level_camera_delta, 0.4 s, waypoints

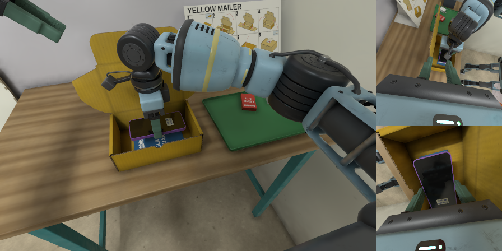R -91 352 349, 0 100 0, -28 0 96, 72. L -251 118 364, 67 71 20, 29 -1 -96, 32. Base. Head -17 46. Camera 1256, 0 72 70, 100 0 0

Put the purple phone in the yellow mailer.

R500551500500500500497 L500500500 B500500500 E500500
